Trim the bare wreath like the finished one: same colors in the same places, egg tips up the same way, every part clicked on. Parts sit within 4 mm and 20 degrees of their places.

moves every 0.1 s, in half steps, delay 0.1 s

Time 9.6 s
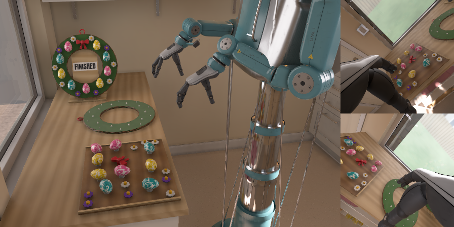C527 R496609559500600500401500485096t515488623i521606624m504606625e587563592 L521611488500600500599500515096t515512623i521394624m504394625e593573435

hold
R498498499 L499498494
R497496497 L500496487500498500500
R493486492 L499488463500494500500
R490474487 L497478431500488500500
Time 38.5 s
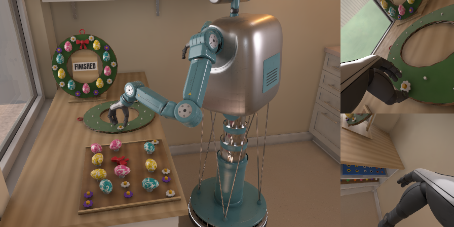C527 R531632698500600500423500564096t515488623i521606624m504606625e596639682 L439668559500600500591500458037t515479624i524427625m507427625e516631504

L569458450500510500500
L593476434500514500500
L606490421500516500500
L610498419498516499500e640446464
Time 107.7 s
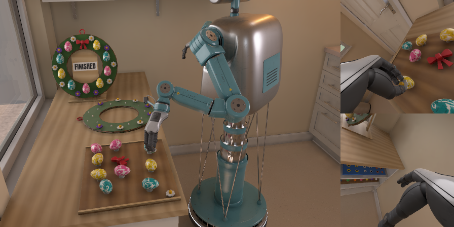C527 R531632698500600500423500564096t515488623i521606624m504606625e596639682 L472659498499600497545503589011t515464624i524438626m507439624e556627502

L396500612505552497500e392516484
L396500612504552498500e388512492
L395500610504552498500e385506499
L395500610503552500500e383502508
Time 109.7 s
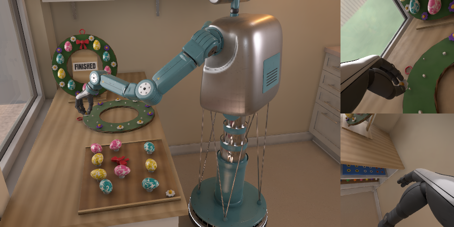C527 R531632698500600500423500564096t515488623i521606624m504606625e596639682 L392666582500600499597500474011t515464624i524438626m507439624e476622535

hold
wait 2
L499510502
L499520502
L500524500
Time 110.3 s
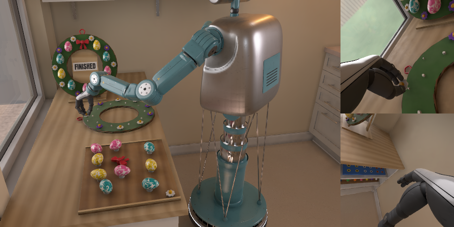C527 R531632698500600500423500564096t515488623i521606624m504606625e596639682 L392668583500600500597500474011t515464624i524438626m507439624e476622536

L501524498
L500520500
L500514500
L500512500
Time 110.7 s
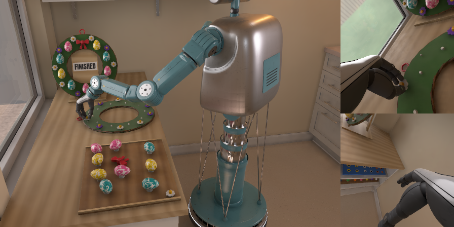C527 R531632698500600500423500564096t515488623i521606624m504606625e596639682 L392672582500600500597500474011t515464624i524438626m507439624e477623537

L500514500
L500516500
L500518500
L500518500
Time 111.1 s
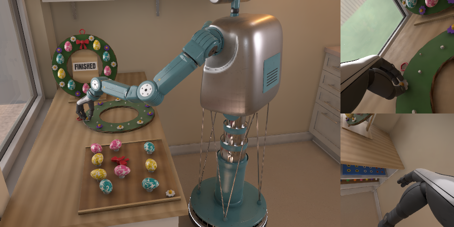C527 R531632698500600500423500564096t515488623i521606624m504606625e596639682 L392674582499600500597501474011t514466624i524439625m507439624e477624537

hold
L500510500
L500502500
L500498500
L500496500
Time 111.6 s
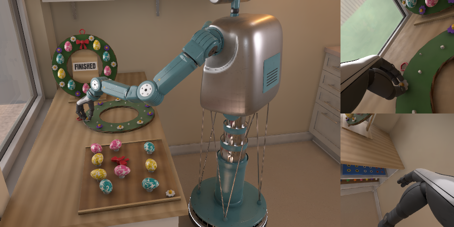C527 R531632698500600500423500564096t515488623i521606624m504606625e596639682 L392674582500600500597500474011t514466624i524439625m507439624e477624537

L500496500
L500496500
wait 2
L500498500t501495499i500503499m500499500
L500500500t501503500i500497500m500494501
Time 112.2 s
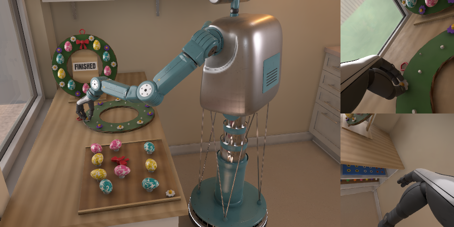C527 R531632698500600500423500564096t515488623i521606624m504606625e596639682 L392673582500600500597500474011t514465624i524439626m507439624e477624537

Lt501512500i500490500m500490501
L500498500t500514500i500488500m500489501
L500486500
L504470495t500506500
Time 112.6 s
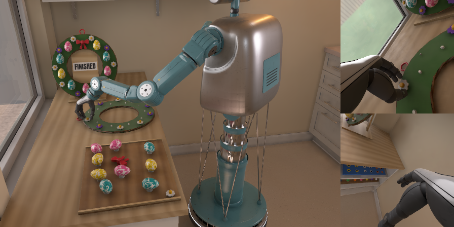C527 R531632698500600500423500564096t515488623i521606624m504606625e596639682 L392672582500600500597500474034t515477624i524428626m507427625e477623537

L516454480500494500500
L532446457500490500500
L552458429500482500500
L568476406501476498500
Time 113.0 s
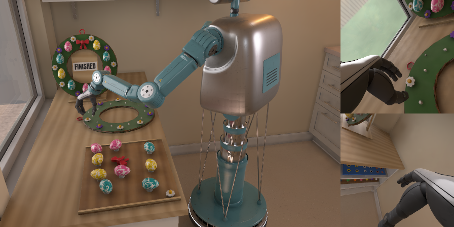C527 R531632698500600500423500564096t515488623i521606624m504606625e596639682 L398663574499600500598501481038t515480624i524427625m507426625e480623526

L580492392500474497500
L585496389498472499500
L588500386498472499500
L586502384501472498500
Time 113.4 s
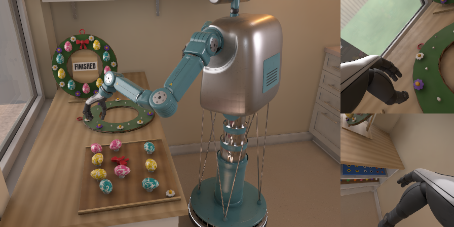C527 R531632698500600500423500564096t515488623i521606624m504606625e596639682 L416661552499600500600501500038t515480624i524427625m507426625e496622505

L586502384501472498500
L586502384498470499500
L585502383498470499500
L586502382498470499500
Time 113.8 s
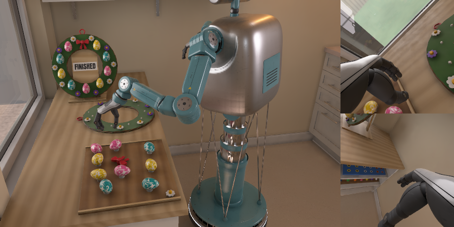C527 R531632698500600500423500564096t515488623i521606624m504606625e596639682 L433661529499600501598501520038t515480624i524427625m507426625e519623495

L587502383498470499500
L587504383498470499500
L586504384498472499500e610480494
L586502384498472499500e604472499
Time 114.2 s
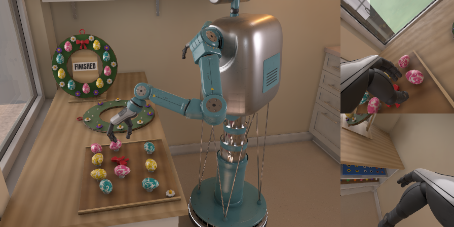C527 R531632698500600500423500564096t515488623i521606624m504606625e596639682 L451661505500600501592500540038t515480624i524427625m507426625e544621493

L585500386498472499500e596472506
L585500386498470499500e589488523
L585500386500470500500e578500535
L585502386500472500500
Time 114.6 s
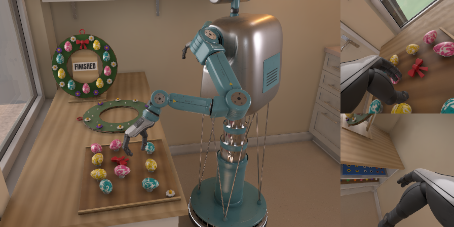C527 R531632698500600500423500564096t515488623i521606624m504606625e596639682 L469661482500600500582500558038t515480624i524427625m507426625e563618497

L585502386498472499500
L584500388498472499500
L581500391500472500500e536484513
L578500398500474500500e523502519
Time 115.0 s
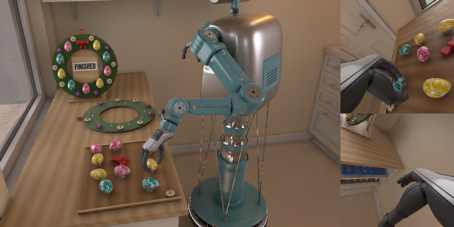C527 R531632698500600500423500564096t515488623i521606624m504606625e596639682 L487661458500600500569500573038t515480624i524427625m507426625e573614500

L564504418498480499500e511506514
L544508443498486499500
L522512469498492499500
L509514489500496500500
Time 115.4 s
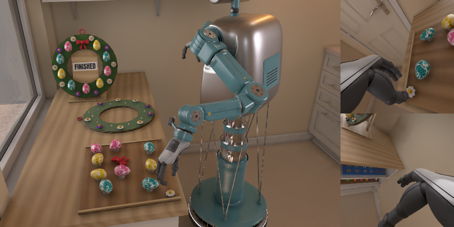C527 R531632698500600500423500564096t515488623i521606624m504606625e596639682 L497663446500600500560500580038t515480624i524427625m507426625e574614502

L501510498
hold
hold
L499516502495500503500t500497500i500503500m500503500
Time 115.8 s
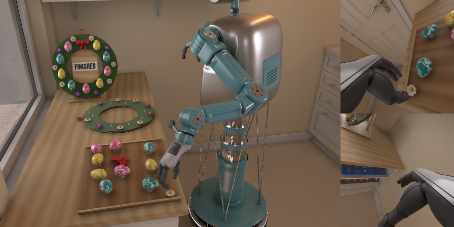C527 R531632698500600500423500564096t515488623i521606624m504606625e596639682 L497664445500600500560500580038t515480624i524427625m507426625e574615502

L499532504491500505500t500495500i500505500m500505500
L501544506489500507500i500505500m500505500
L500546503492500507500t500496500i500505500m500505500
L502538501495500503500t500497500i500505500m500505500
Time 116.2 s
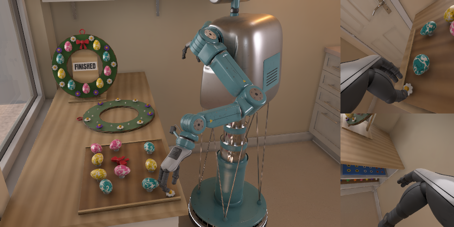C527 R531632698500600500423500564096t515488623i521606624m504606625e596639682 L497672446496600494560507580028t515475624i524432626m507432625e574620508

L503526500t500497500i500505500m500505500
L500512500499500502500t500496500i500506500m500505500
Lt500496500i500506500m500505500
Lt500496500i500506500m500505500
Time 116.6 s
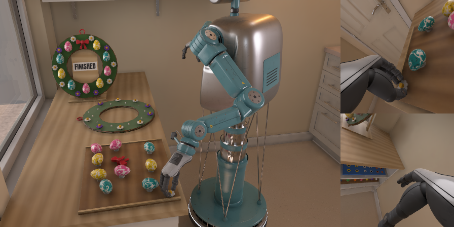C527 R531632698500600500423500564096t515488623i521606624m504606625e596639682 L497675446495600493560509580017t515471624i524439626m507438626e574622509

Lt500496500i500506500m500506500
L500504500t500496500i500506500m500506500
L500506500t500496500i500506500m500506500
Lt500496500i500505499m500500499
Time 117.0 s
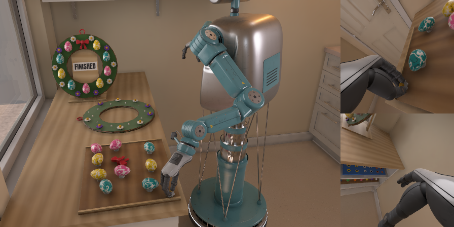C527 R531632698500600500423500564096t515488623i521606624m504606625e596639682 L497675446494600492560510580006t515467625i524447626m507445626e574622509

Lt500498499i499502499m500501499
Lt500494498i499503498m499503498
Lt501493498
Li499504499m500504499
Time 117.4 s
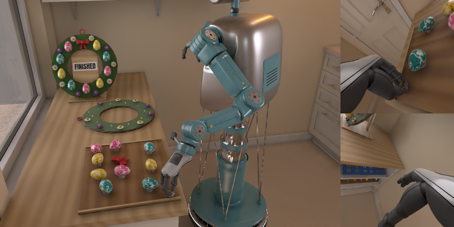C527 R531632698500600500423500564096t515488623i521606624m504606625e596639682 L497675446495600492560509580005t515467624i524447625m506445625e574622509

hold
hold
L502490501
L498472506501502498500
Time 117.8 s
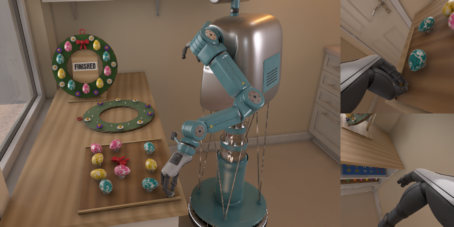C527 R531632698500600500423500564096t515488623i521606624m504606625e596639682 L497674446495600493559509580003t515465624i524448626m507446625e574622509

L485448521501504498500t501493498i499504498m499504498
L469432544503510500500
L448436576504516498500i499504499
L432448599504522495500m500503499
